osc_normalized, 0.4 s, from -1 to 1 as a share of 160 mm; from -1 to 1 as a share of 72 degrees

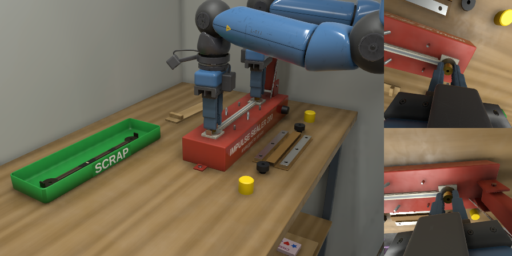R 531 -76 93, 0 0 -100, 14 -99 0, 20. L 527 174 93, 0 0 -100, -15 99 0, 20. Camera 122 881 428, 50 -77 -40, -84 -54 -1

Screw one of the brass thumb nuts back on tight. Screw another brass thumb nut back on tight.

[-0.004, 0.000, 0.001, -0.001, -0.007, -0.703, 0.99, 0.000, 0.000, 0.000, 0.000, 0.000, 0.000, 1.00]
